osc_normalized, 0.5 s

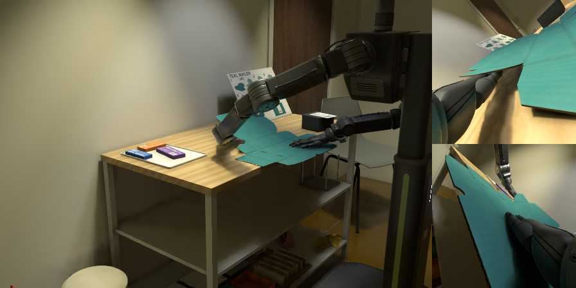R 351 -69 759, 27 19 -94, 78 53 33, 27, tips 46 87 62, 22 122 79, 3 131 82, -16 123 78, -34 104 71. L 625 156 789, 26 -35 -90, -53 73 -43, 25, tips 46 -87 63, 23 -119 83, 3 -128 86, -15 -122 82, -34 -102 73. Base. Camera -521 1587 1339, 62 -73 -27, -76 -64 -1

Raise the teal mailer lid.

[0.000, 0.000, 0.000, 0.000, 0.000, 0.000, 0.72, 0.000, 0.000, 0.000, -0.001, -0.014, 0.014, 0.002, -0.016, 0.004, 0.007, -0.010, 0.016, -0.001, -0.012, 0.007, -0.300, 0.048, 0.450, 0.025, 0.012, -0.531, 0.37, 0.015, 0.003, -0.007, -0.005, 0.000, 0.004, 0.000, 0.000, 0.000, 0.000, 0.000, 0.000, 0.000, 0.000, 0.000, 0.000, 0.000, 0.000]
